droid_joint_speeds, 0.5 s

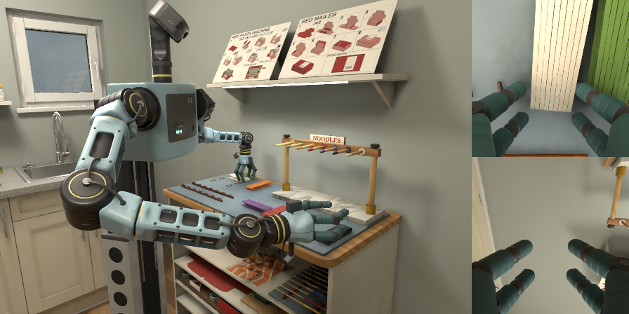R joints 18 56 -39 93 1 22 -37, 587 -210 1092, 75 66 0, -66 75 0, 36, tips 18 -26 131, 19 26 131, -19 26 131, -19 -26 131. L joints -47 42 56 78 -120 82 10, 125 677 913, 0 0 -100, 52 85 0, 49, tips 18 33 131, 19 -32 131, -19 -32 131, -19 32 131. Torso joints 841. Base. Camera 584 -904 1368, -30 93 -20, 95 30 -2

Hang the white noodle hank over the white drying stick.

[0.00, 0.00, 0.00, 0.00, 0.00, 0.00, 0.00, 0.68, 0.000, 0.000, 0.000, 0.000, 0.000, 0.000, 0.000, 0.000, 0.000, 0.000, 0.000, 0.000, -0.05, 0.02, 0.10, -0.23, 0.06, -0.05, -0.25, 0.56, 0.000, 0.000, 0.000, 0.000, 0.000, 0.000, 0.000, 0.000, 0.000, 0.000, 0.000, 0.000, 0.000, 0.000, 0.000, 0.000]
